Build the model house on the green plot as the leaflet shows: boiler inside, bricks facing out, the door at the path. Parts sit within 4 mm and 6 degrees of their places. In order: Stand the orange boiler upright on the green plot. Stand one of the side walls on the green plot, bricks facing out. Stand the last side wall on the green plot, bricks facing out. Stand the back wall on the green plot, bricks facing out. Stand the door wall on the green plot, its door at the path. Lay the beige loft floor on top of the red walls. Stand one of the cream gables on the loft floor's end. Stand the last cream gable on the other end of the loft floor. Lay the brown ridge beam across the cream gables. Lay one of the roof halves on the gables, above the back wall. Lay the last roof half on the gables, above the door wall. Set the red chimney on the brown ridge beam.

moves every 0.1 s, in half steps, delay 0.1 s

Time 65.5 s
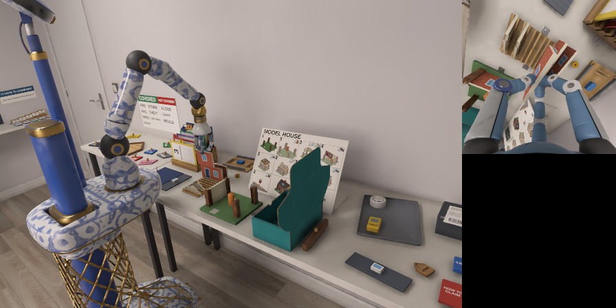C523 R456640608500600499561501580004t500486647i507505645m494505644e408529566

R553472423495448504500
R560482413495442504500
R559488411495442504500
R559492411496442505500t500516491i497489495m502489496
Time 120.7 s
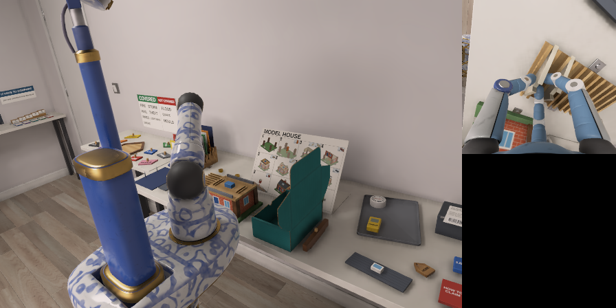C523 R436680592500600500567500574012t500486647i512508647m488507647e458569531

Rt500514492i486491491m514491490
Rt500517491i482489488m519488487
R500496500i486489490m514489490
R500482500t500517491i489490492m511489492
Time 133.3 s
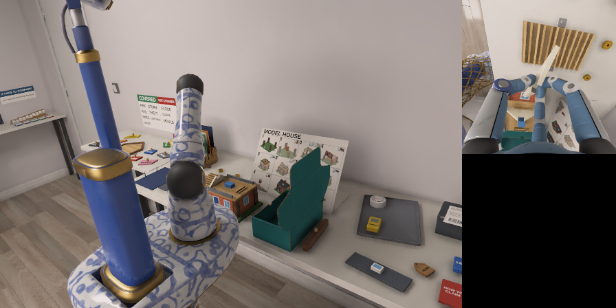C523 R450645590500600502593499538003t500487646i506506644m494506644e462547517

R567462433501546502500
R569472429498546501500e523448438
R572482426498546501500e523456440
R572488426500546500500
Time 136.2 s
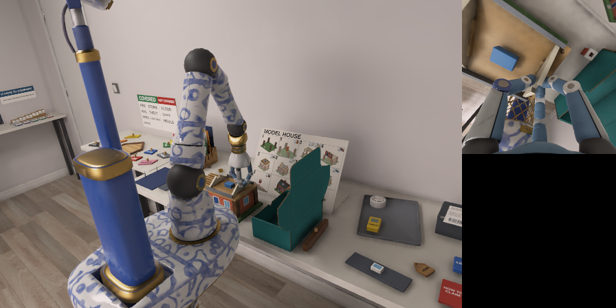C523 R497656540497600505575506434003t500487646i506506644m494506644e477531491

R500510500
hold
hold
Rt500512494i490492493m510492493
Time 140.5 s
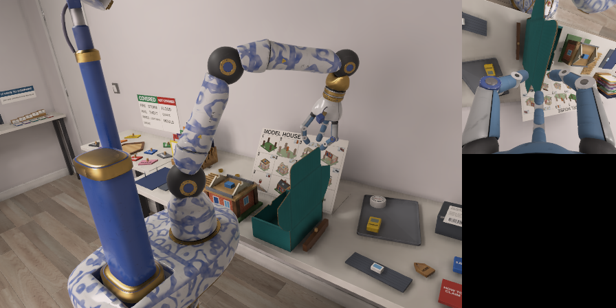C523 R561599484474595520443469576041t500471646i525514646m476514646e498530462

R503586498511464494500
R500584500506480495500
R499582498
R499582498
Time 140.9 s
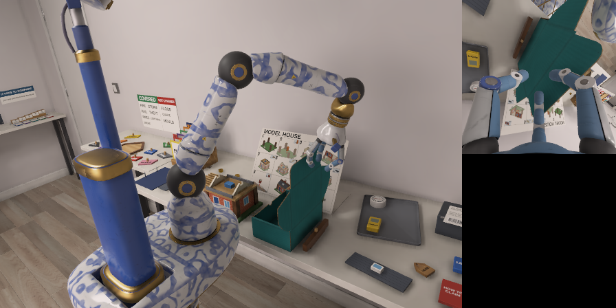C523 R562620483473594521426465558041t500471646i525514646m476514646e503534462

R497582500499500498500
R498582501
R500582500
R500582497
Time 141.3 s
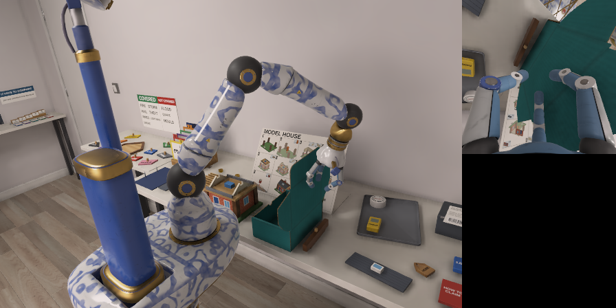C523 R562639483473594521426466558041t500471646i525514646m476514646e510538463

R499582498
R500582500
R499582498
R499580498
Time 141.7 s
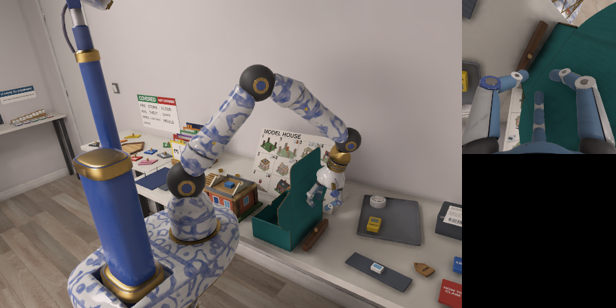C523 R562657483473594521426466558041t500471646i525514646m476514646e518545463

R499574498
R500556500e524528509
R500534500
R498516501
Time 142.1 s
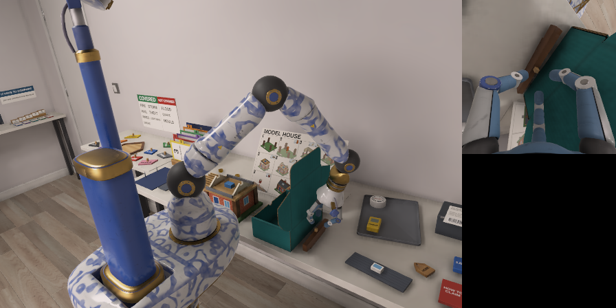C523 R562669483473594521426466558041t500471646i525514646m476514646e524552464

hold
hold
hold
R490514507
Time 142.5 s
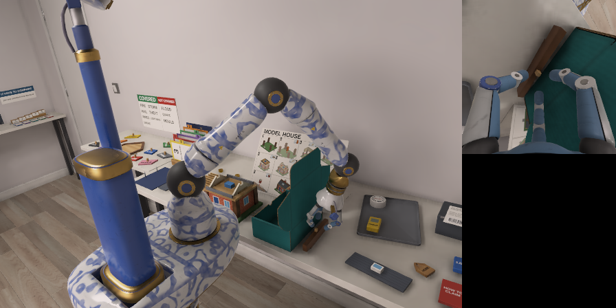C523 R562670483474594521426466558041t500471646i525514646m476514646e524552464

R482528516500502500500
R485536514
R494536505
R500532500
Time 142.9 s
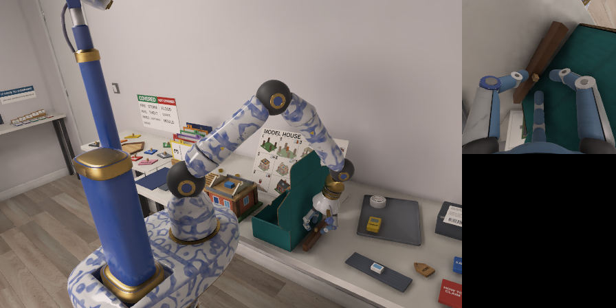C523 R559677485473594521427466559041t500471646i525514646m476514646e526555465

R500526500500500500500
R500514500
hold
hold
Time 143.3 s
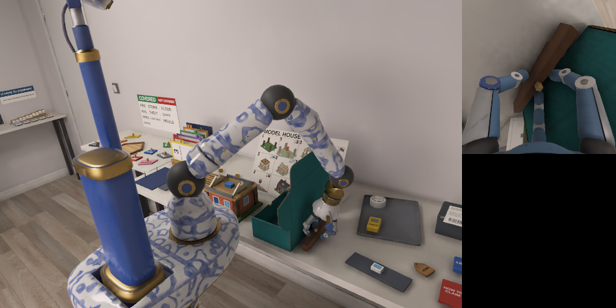C523 R559681485473594521427466559041t500471646i525514646m476514646e528557465

Rt500502500i498499500m502499500
Rt500508500i493496500m507496500
Rt500511500i490495500m510494500
Rt500511500i490495500m510494500
Rt500503499i495498498m504497498
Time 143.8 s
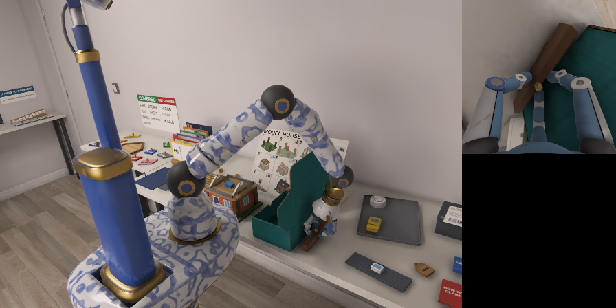C523 R559681485473594521427466559024t500480647i517511647m483510647e528557465

Rt500507496i491494494m509494494
Rt500513492i485490489m515491489
Rt500515492i487491491m514491491
R500498500t500516492i490491494m510491494
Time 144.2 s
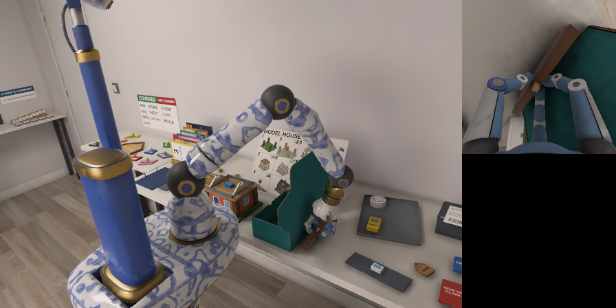C523 R559681485473594521427466559011t500481645i508508641m493508641e528557465

R502484499i496491497m504491497
R503468498i497491498m504490498
R508458491t500516492i497490497m503490497
R516456485
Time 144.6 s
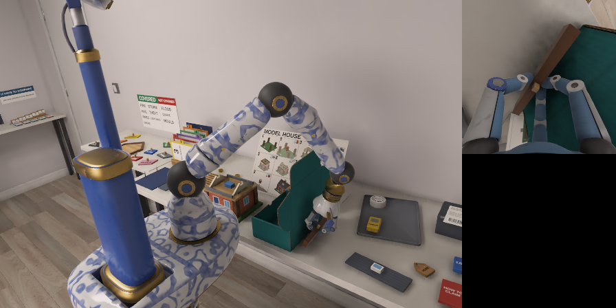C523 R560675484474594521427466559011t500481645i507508642m493508643e525554465

R516466485t500515493i491491493m509491493
R511478492
R505490496
R502496499
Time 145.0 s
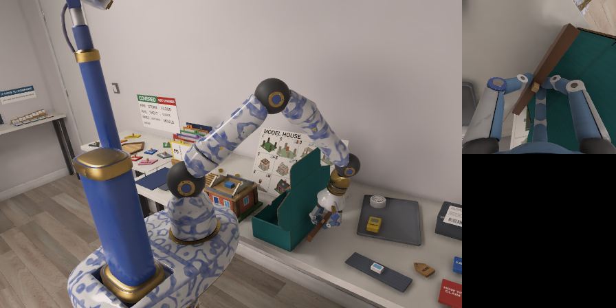C523 R563670482474594521427466559010t500481646i507508642m494508642e524552463

hold
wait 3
R498500501
hold
hold
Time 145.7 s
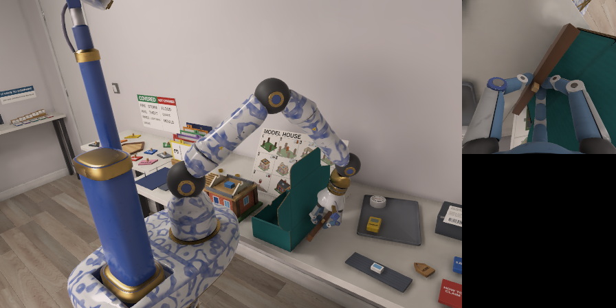C523 R562670482473594521427466559010t500481646i507508642m494508642e524552463

hold
R500470500
R500440500
R500418500
R503408500
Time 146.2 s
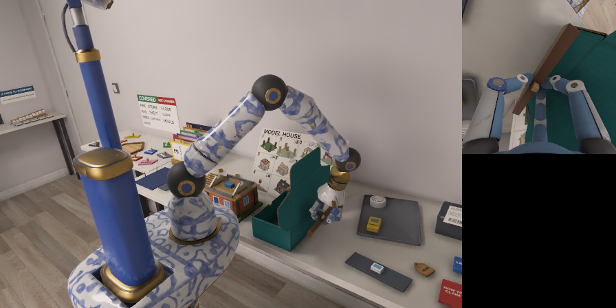C523 R562661482474594521427466559010t500481646i507508642m494508642e519546463

R503402500e457462502
R500402500
R500404500
R501404502
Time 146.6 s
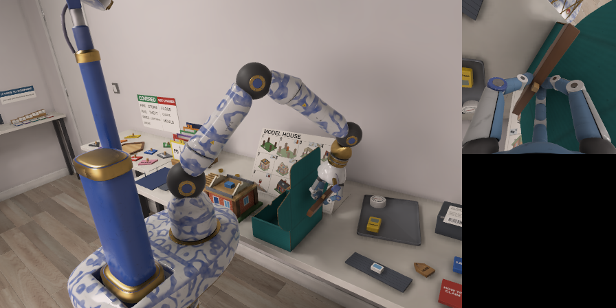C523 R562638482474594521427467559010t500481646i507508642m494508642e509538463

R501404502
R501402502
R501400502
R501398502498504501500
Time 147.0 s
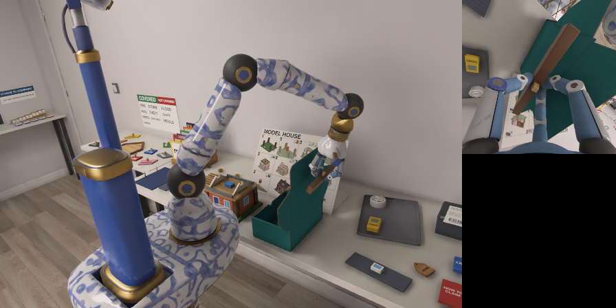C523 R562616482474594521427467559010t500481646i507508642m494508642e502533461

R498396504492514503500
R490396510486524505500
R470412530482530506500
R449432548482534506500
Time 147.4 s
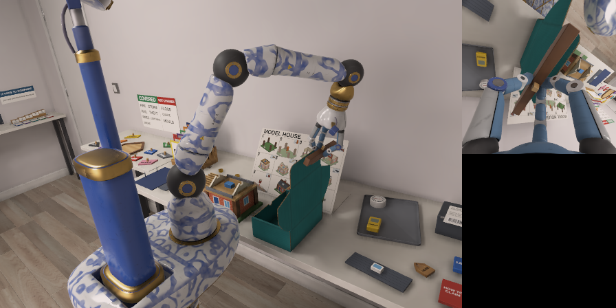C523 R559595485475595516438471573010t500481646i507508642m494508642e496529463

R432460563481536504500
R423484570482534503500
R419496573482534503500
R419500573482534503500
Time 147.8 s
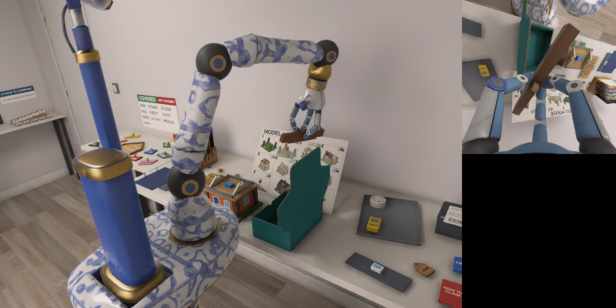C523 R546590498476596511457479588010t500481646i507508642m494508642e483525465

R419502573481534502500
R419506573483536500500
R421518571483536500500
R425534566483534500500
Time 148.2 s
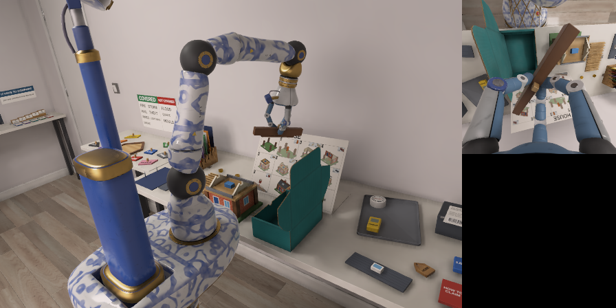C523 R526592515477597503485494599010t500481646i507508642m494508642e475523467

R429550563482534499500
R434562559483536498500
R438570554485536496500
R441572551485534496500
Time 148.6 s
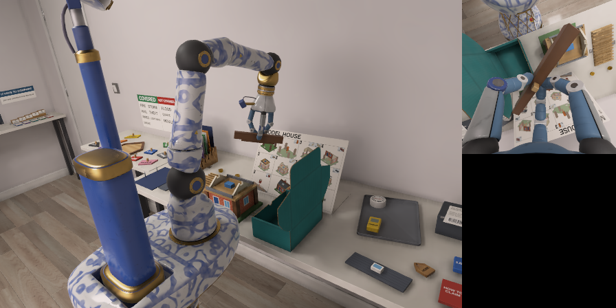C523 R512605528479598496511507599010t500481646i507508642m494508642e474524472

R441574551485536496500
R442574553484536495500
R441574551484534495500
R441574551485534494500
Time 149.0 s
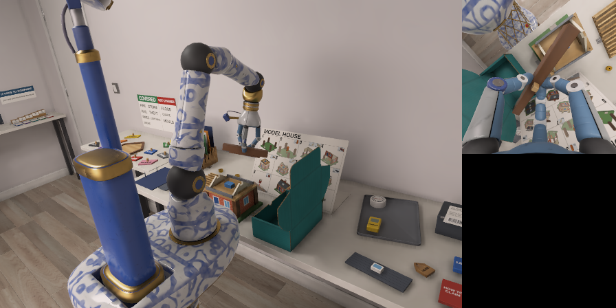C523 R501619539480597489533517593010t500481646i507508642m494508642e477527483

R443574550486536491500
R444574549486534491500
R454574542488528494500
R466568531492522496500
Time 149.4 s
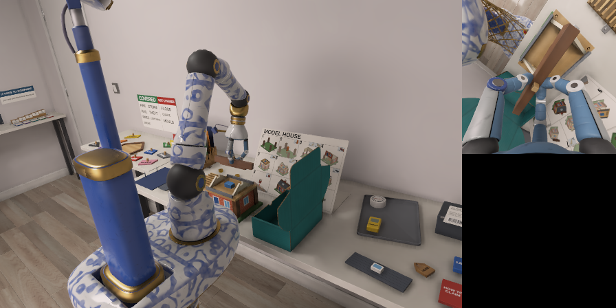C523 R489636549482597482556525579010t500481646i507508642m494508642e478534497

R479548518495514496500
R487528510499508498500
R495514504
hold
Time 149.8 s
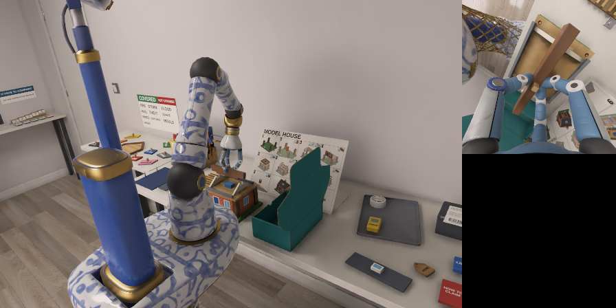C523 R485645553481596481564527572010t500481646i507508642m494508642e478538503

hold
R500498500
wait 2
R500508500
R502516499
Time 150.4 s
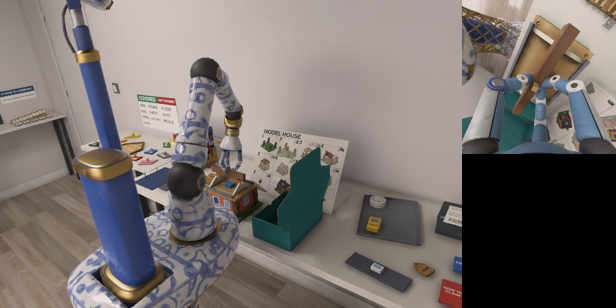C523 R485646553481596481564526572010t500481646i507508642m494508642e478538503

R502516499
R500512500
R502506503
R504502505500500497500i493491495m507491494
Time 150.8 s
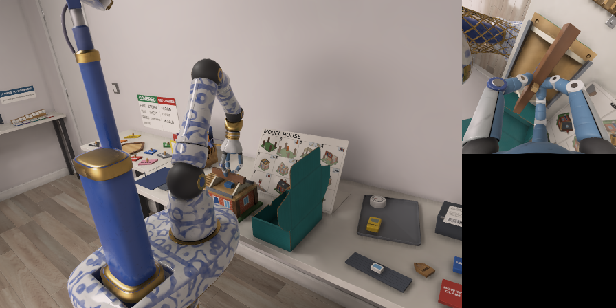C523 R485649553481596481564527572010t500481646i507508641m494508642e479539504

R503504500511502492500
R498504494522500486500
R496502491525500486500
R497502492522500489500
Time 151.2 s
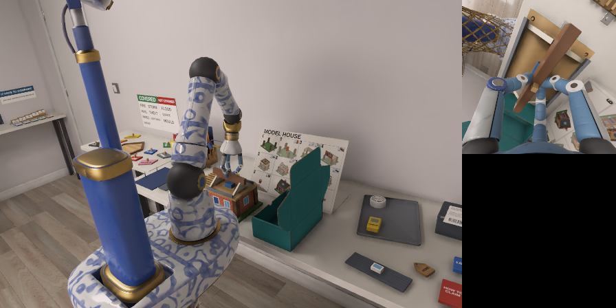C523 R485650553488599491565515574010t500481646i506508642m494508642e475535499

R501500494512500493500
R504500495505500496500
R503502498498500497500
R498504501495500494500
